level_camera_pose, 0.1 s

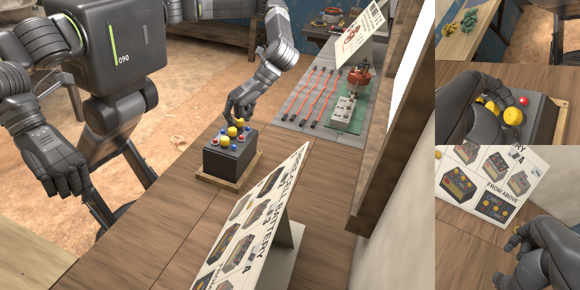R -258 433 422, 0 100 0, 81 0 -58, 20, tips 15 22 124, 15 72 126, 6 44 74, -10 41 66, -21 39 59. L 76 516 811, 0 100 1, 95 -1 32, 30, tips 15 -24 124, 24 -70 126, 6 -69 125, -10 -41 60, -22 -40 55. Base. Camera 671, 1 61 80, 100 -2 0
R435608356500600500581500442020t500500500i500500500m500500500r500500500l500500500 L519629453500600501595499532030t500500500i500500500m500500500r500500500l500500500 B500500500

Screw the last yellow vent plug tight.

R435608356500600500581500441020i500499500 L519629453500600500571500571031i499499500r500500503l500500503
